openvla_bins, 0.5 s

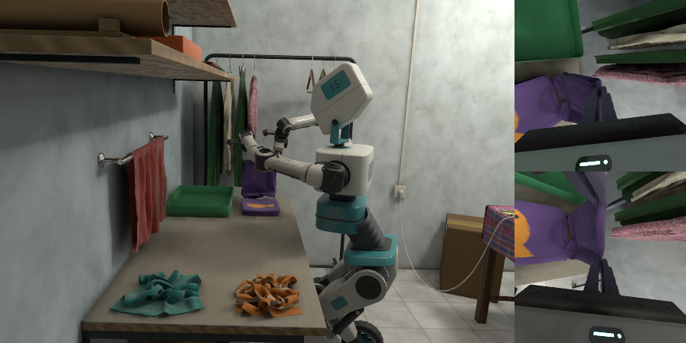R 86 -59 2186, -19 65 73, 11 -73 68, 7. L -52 -59 2180, 1 41 91, -5 -91 41, 7. Base. Camera 1349, 3 -98 -20

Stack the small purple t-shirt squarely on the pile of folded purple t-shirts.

128 153 113 128 128 128 9 129 153 113 125 128 128 13 128 128 128
